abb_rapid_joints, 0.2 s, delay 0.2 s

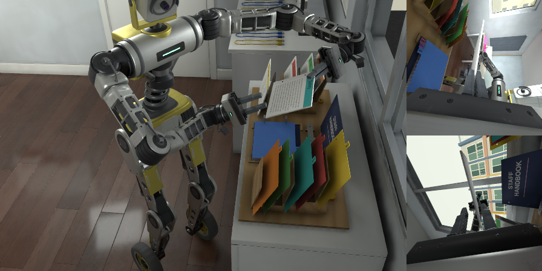R joints 58 8 -109 105 -67 -74 18, 378 152 1072, 70 59 40, 34 22 -91, 30. L joints 87 61 -90 62 -17 96 -22, 474 291 1141, -12 -95 -28, -34 -23 91, 3. Torso joints 468. Base. Camera 1175 -778 1894, -60 51 -62, 67 74 -5
T_ROB_R: MoveAbsJ [57.7,7.6,-109.2,105.0,-66.6,-74.2,17.7], vmax, fine, tool0;
T_ROB_R: g_MoveTo 30.1;
T_ROB_L: MoveAbsJ [87.3,61.0,-90.2,61.8,-16.7,95.6,-22.3], vmax, fine, tool0;
T_ROB_L: g_MoveTo 3.1;
Set_torso [468.4];
Set_base [0.0,0.0,0.0];

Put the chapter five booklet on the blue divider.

T_ROB_R: MoveAbsJ [58.1,7.1,-108.6,104.2,-66.1,-73.5,18.0], vmax, fine, tool0;
T_ROB_L: MoveAbsJ [87.1,61.2,-90.0,61.8,-16.4,95.6,-22.6], vmax, fine, tool0;
T_ROB_L: g_MoveTo 0.0;
